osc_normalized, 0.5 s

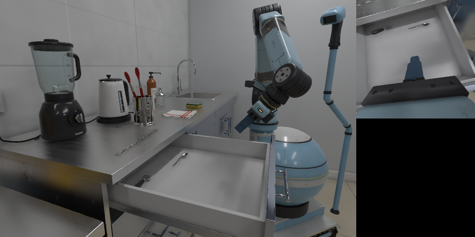R 662 434 197, 40 -53 -75, -77 -64 4, 0. Camera 1121 1034 407, -34 -91 -23, -93 36 -2

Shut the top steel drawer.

[-0.394, 0.636, -0.188, 0.256, 0.169, 0.106, 0.98]
